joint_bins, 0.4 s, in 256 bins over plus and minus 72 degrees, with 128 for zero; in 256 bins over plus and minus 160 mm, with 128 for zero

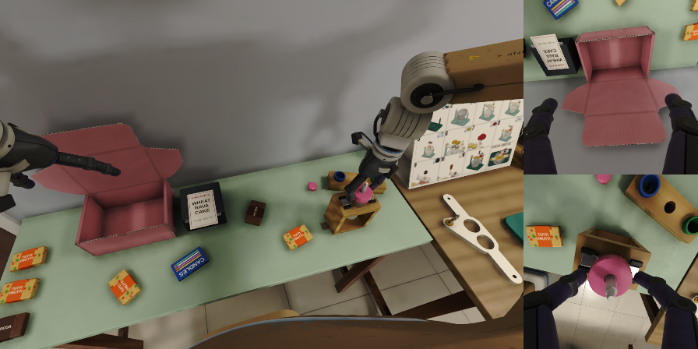R joints 101 49 -125 106 -62 0 -138, 356 -358 168, -1 0 -100, 21 -98 0, 57, tips 0 -37 146, 0 36 147. L joints 118 37 -110 115 -72 -1 73, 437 249 333, 34 -2 -94, 7 100 0, 126, tips 0 75 146, 0 -74 147. Torso joints 651. Base. Camera 88 -20 693, 59 -16 -80, -26 -97 0

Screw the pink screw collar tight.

130 126 125 128 130 129 86 93 128 132 128 128 124 128 128 128 128 128 128 128 128 255 128 128 128 128 128 128 128 128 128 128
